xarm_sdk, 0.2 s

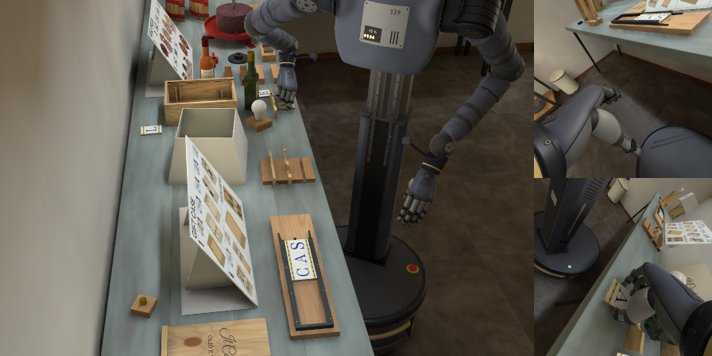R -216 -406 794, 11 -16 -98, 84 54 1, 29, tips 13 16 124, 15 77 125, 6 43 71, -10 40 63, -21 39 57. L 188 150 771, 4 -31 -95, -99 -11 -1, 96, tips 15 12 123, 21 -106 124, 4 -106 125, -12 -107 122, -28 -104 102. Base. Camera 1643 316 1960, -73 -31 -61, -40 92 0
right.set_servo_cartesian([-215.8, -405.5, 794.2, 179.7, 11.4, 122.4])
right.set_gripper_position(253)
right.move_thumb(13.2, 16.2, 123.8)
right.move_index(14.6, 76.5, 124.8)
right.move_middle(6.1, 43.2, 71.4)
right.move_ring(-10.0, 40.4, 63.1)
right.move_little(-21.3, 39.2, 57.3)
left.set_servo_cartesian([187.7, 150.0, 771.3, -179.6, -18.5, -84.0])
left.set_gripper_position(850)
left.move_thumb(15.1, 12.0, 123.1)
left.move_index(21.1, -105.7, 124.2)
left.move_middle(4.0, -106.2, 125.3)
left.move_ring(-12.5, -106.9, 121.5)
left.move_little(-28.1, -104.4, 102.2)
base.move(0.0, 0.0, 0.0)

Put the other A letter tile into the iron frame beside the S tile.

right.set_servo_cartesian([-214.4, -406.1, 800.1, 179.5, 11.5, 122.4])
right.set_gripper_position(121)
right.move_thumb(16.3, 32.0, 121.8)
right.move_index(16.7, 61.6, 122.5)
right.move_middle(6.1, 43.2, 68.4)
right.move_ring(-10.0, 40.4, 60.1)
right.move_little(-20.3, 40.2, 55.3)
left.set_servo_cartesian([187.2, 149.3, 771.8, -179.6, -18.4, -84.0])
base.move(-0.3, 0.0, 0.0)
